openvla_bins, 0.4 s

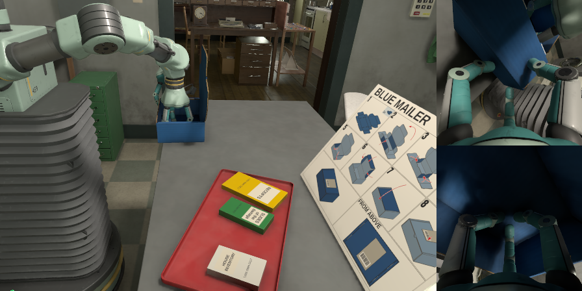R -145 -59 1064, -3 88 47, 40 45 -80, 18, tips 0 -17 143, 14 9 143, -15 9 143. L -184 -171 1171, 13 94 -31, 5 -32 -95, 65, tips 0 43 146, 30 -19 145, -37 -20 146. Base. Camera 1308, 4 -88 -47

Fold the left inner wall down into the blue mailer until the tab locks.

128 128 128 128 128 128 60 128 128 128 128 128 128 128 128 128 128 134 129 180 126 122 112 128 129 128 129 127 128 126 127 128 128 128 128
